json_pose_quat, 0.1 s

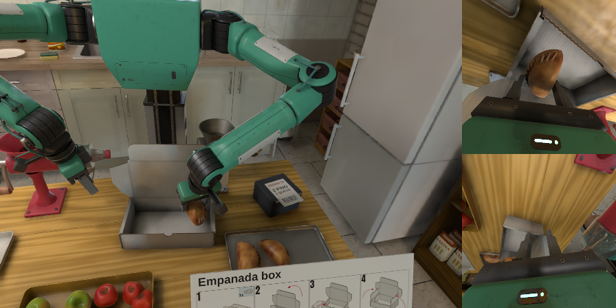R 513 -122 164, -17 25 -95, -84 -54 0, 30. L 504 158 90, -35 -15 -92, 42 -91 -1, 58. Base. Camera 1142 188 717, -82 8 -57, 6 100 7
{"right": {"position": [0.513, -0.122, 0.164], "rotation": [0.072, -0.868, 0.473, 0.137], "gripper": 0.030}, "left": {"position": [0.504, 0.158, 0.090], "rotation": [0.037, 0.958, 0.211, -0.191], "gripper": 0.058}, "base": [0.000, 0.000, 0.000]}

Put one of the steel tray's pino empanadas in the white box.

{"left": {"position": [0.503, 0.157, 0.083], "rotation": [0.036, 0.959, 0.207, -0.192], "gripper": 0.057}}
